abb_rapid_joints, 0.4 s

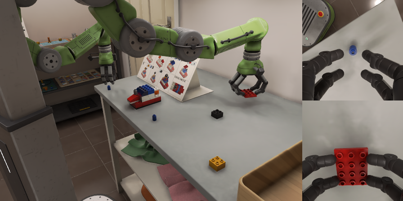R joints 25 32 30 35 140 118 -19, 594 -438 49, 1 0 -100, -69 73 -1, 41, tips 18 -30 131, 18 27 130, -18 27 130, -18 -29 131. L joints -1 -35 72 71 127 139 -17, 419 192 53, 0 0 -100, 81 58 0, 28, tips 18 22 147, 18 -22 147, -18 -22 147, -18 22 147. Torso joints 706. Base. Camera -314 -684 469, 69 58 -44, 61 -79 -7
T_ROB_R: MoveAbsJ [25.2,32.4,29.5,34.7,140.2,118.2,-18.5], vmax, fine, tool0;
T_ROB_R: g_MoveTo 40.8;
T_ROB_R: Set_thumb [18.3,-30.0,131.1];
T_ROB_R: Set_index [18.4,26.8,130.3];
T_ROB_R: Set_middle [-18.4,27.4,130.4];
T_ROB_R: Set_ring [-18.4,-28.7,130.7];
T_ROB_L: MoveAbsJ [-0.8,-34.6,71.8,71.4,126.9,139.1,-16.7], vmax, fine, tool0;
T_ROB_L: g_MoveTo 27.5;
T_ROB_L: Set_thumb [18.3,21.7,146.6];
T_ROB_L: Set_index [18.4,-21.8,146.6];
T_ROB_L: Set_middle [-18.4,-22.0,146.8];
T_ROB_L: Set_ring [-18.4,22.2,146.7];
Set_torso [706.0];
Set_base [0.0,0.0,0.0];

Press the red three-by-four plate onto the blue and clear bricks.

T_ROB_R: MoveAbsJ [24.7,28.2,33.9,36.6,138.2,121.8,-21.1], vmax, fine, tool0;
T_ROB_R: g_MoveTo 26.4;
T_ROB_R: Set_thumb [18.3,-26.1,129.3];
T_ROB_R: Set_index [18.4,19.8,128.3];
T_ROB_R: Set_middle [-18.4,19.3,127.4];
T_ROB_R: Set_ring [-18.4,-19.7,127.8];
T_ROB_L: MoveAbsJ [-0.7,-34.7,71.9,71.5,126.9,139.1,-16.8], vmax, fine, tool0;
T_ROB_L: Set_index [18.4,-21.7,146.6];
Set_base [0.0,0.2,0.0];
